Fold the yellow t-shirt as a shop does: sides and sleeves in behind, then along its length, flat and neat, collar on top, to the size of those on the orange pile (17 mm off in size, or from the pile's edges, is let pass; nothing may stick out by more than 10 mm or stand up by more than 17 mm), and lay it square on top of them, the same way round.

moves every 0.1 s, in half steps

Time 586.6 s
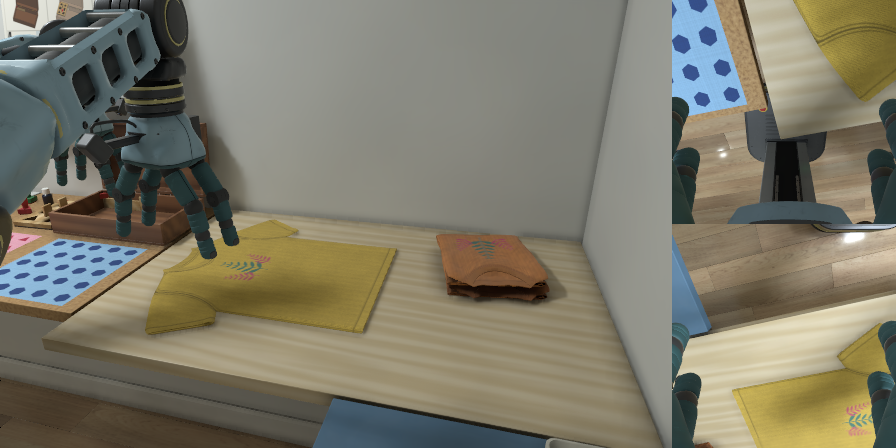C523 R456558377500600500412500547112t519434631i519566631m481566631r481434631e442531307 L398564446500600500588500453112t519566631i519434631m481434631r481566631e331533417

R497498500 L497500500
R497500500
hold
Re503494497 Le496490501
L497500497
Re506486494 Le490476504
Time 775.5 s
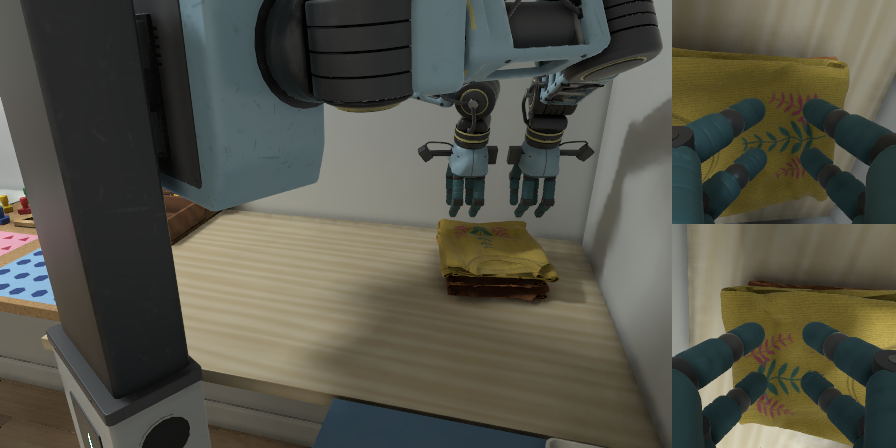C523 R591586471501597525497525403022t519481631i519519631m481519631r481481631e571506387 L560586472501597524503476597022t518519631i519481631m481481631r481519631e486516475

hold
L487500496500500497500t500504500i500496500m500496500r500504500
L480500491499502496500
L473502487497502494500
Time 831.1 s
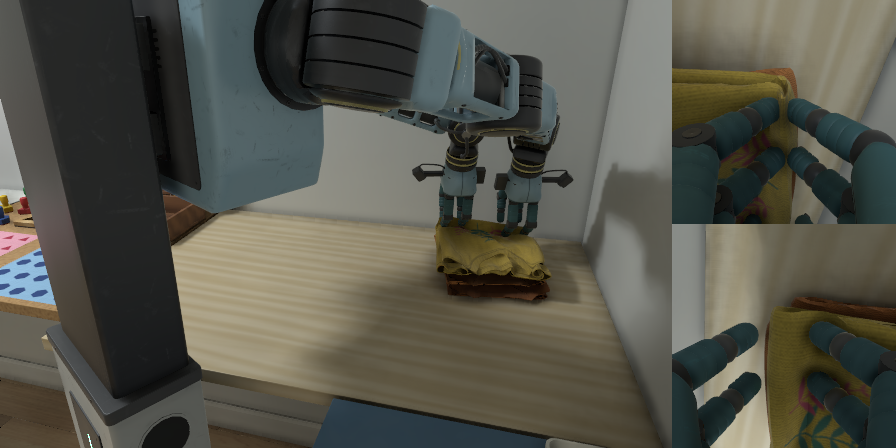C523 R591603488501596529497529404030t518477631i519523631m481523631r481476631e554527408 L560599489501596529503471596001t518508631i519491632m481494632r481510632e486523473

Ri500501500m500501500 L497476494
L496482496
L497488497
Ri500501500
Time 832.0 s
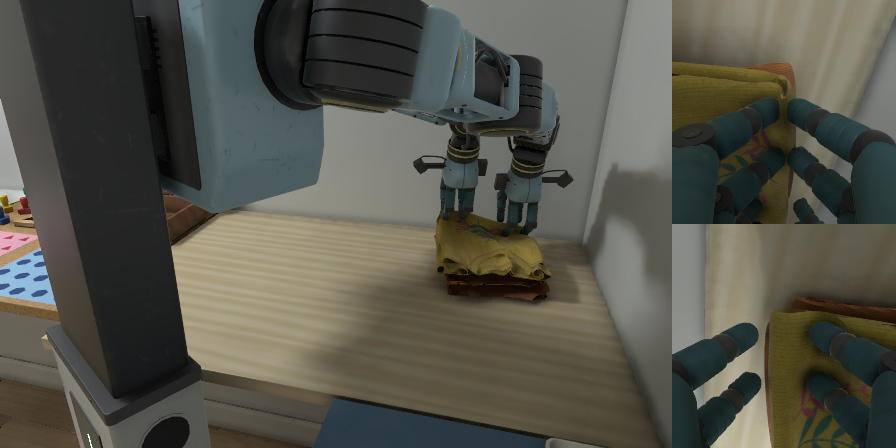C523 R591603488501596529497529404030t518477631i519523631m481523631r481476631e554527408 L560595488501596529504471596001t518508631i519491632m481494632r481510632e486521475

Rm500500501 L496484499
Rt500505500i500496500m500496500r500505500 L496484496
Rm500495500 L496488496
Rt500505500i500495500m500495500r500505500 L496490499
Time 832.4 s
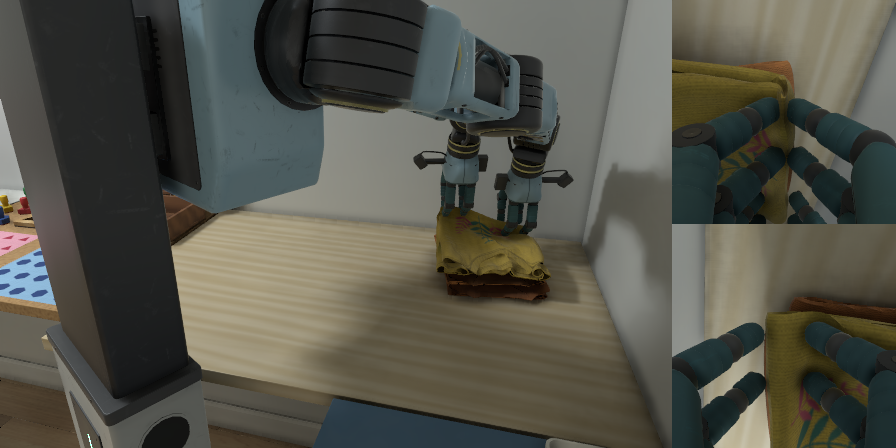C523 R591603488501596529497529404023t518481631i519520631m481520631r481480631e554527408 L560593487501596529504471596001t518508631i519491632m481494632r481510632e485520476

R497502497t500505500i500496500m500495500r500505500
Rt500505500i500496500m500495500r500505500
R496502496t500505500i500496500m500495500r500505500
R496502496t500505500i500496500m500496500r500505500
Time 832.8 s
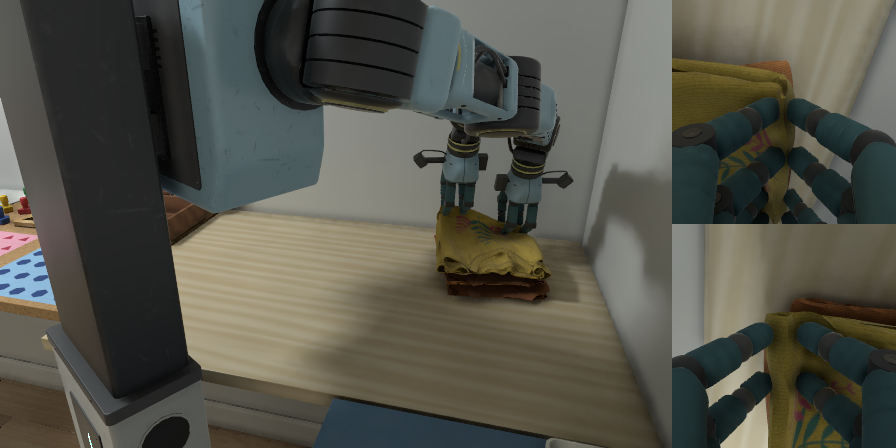C523 R591603488501596529497529404012t518487631i519515631m481515631r481485631e554527408 L560592487501596529504471596001t518508631i519491632m481494632r481510632e485520476

R496502496t500505500i500496500m500496500r500505500
Rt500505500i500496500m500495500r500505500
R494502497t500505500i500496500r500506500
Rt500505500i500496500m500495500r500506499
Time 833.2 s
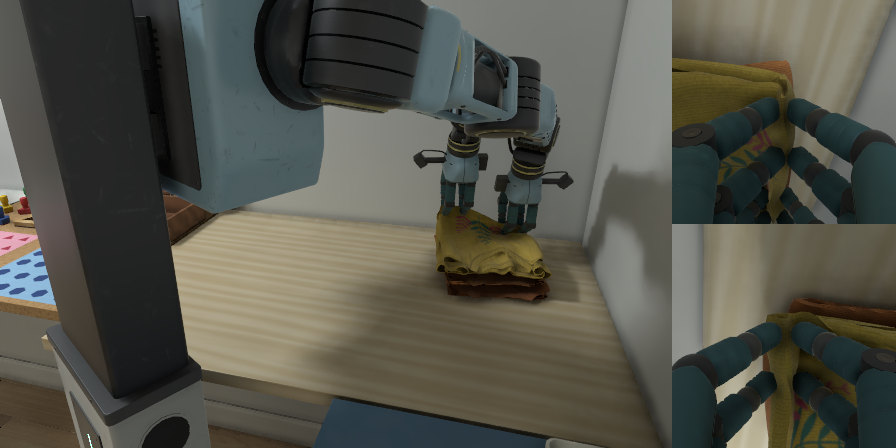C523 R591604488501596529497529404004t518492632i519512631m481513631r481488632e554527408 L560592487501596529504471596001t518508631i519491632m481494632r481510632e485520476

Rt500506500i500501500m500495500r500507499
Rt500507500m500499500r500508499
Rt500504499i500497499m500497499r500504499
Rt500514492i500478491m500479490r500521489
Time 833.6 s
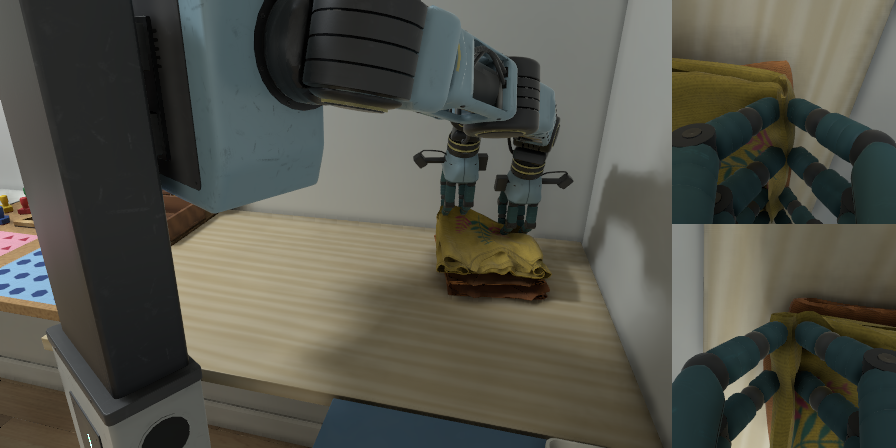C523 R591603488501596529497529405003t518495633i519514632m481513632r481490633e553527408 L560592487501596529504471596001t518508631i519491632m481494632r481510632e485520476

R496504496t500524484i500463478m500463477r500536476
R496502496t500531477i500455465m500456465r500543463
R496500496i500456466r500543464
R496496496m500457466
R496488496
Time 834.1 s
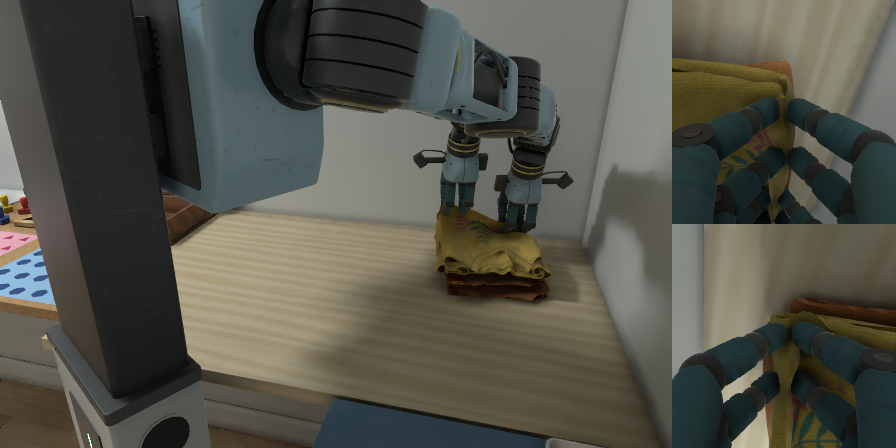C523 R591603488501596529497529404001t518495632i519512631m481511631r481492632e554527408 L560592487501596529504471596001t518508631i519491632m481494632r481510632e485520476

R496482496
R496474493
R494468491
R497466489
